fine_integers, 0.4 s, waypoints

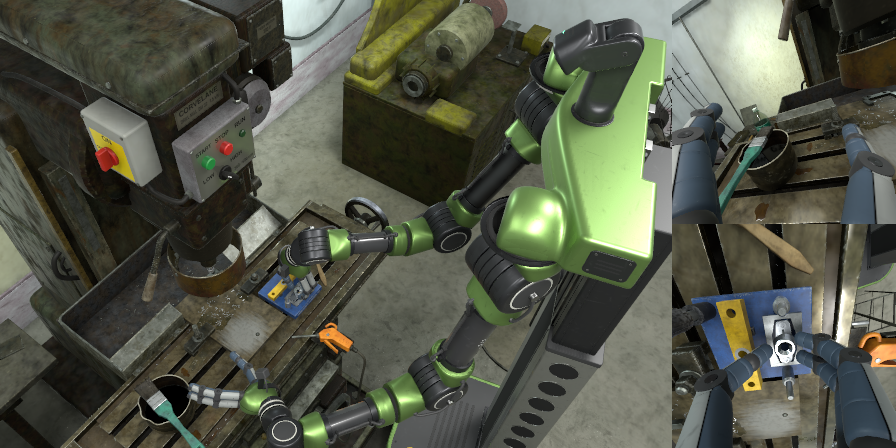R 563 97 46, -4 2 -100, -97 23 4, 24, tips 0 -21 145, 12 20 146, -12 20 147. L 602 434 153, 99 -12 0, -11 -89 -44, 126, tips 0 75 145, 12 -74 147, -12 -74 147. Base. Camera 147 871 1355, 24 -60 -77, -93 -37 1
56253,9657,4609,19373,-24512,-692,2410,0,-2113,14509,1152,1980,14637,-1151,2035,14684,60161,43373,15346,-19846,5869,-20332,12610,0,7528,14528,1152,-7408,14653,-1151,-7408,14653,0,0,0

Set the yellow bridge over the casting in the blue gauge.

60522,8159,8855,19341,-24479,-574,2382,0,-2123,14505,1152,1928,14626,-1151,2056,14679,60190,43380,15322,-19848,5867,-20332,12610,0,7573,14507,1151,-7410,14652,-1152,-7410,14652,6,-3,-5
